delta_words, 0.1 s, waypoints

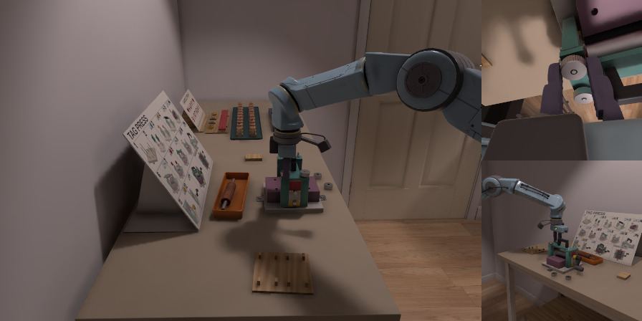R 106 409 828, -1 100 -1, 12 1 99, 24. Base. Camera 529, -1 41 91, 100 3 0

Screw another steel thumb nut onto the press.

R left 9 down 1 away 6 cw 50 tipright 1 close 24 B500500500
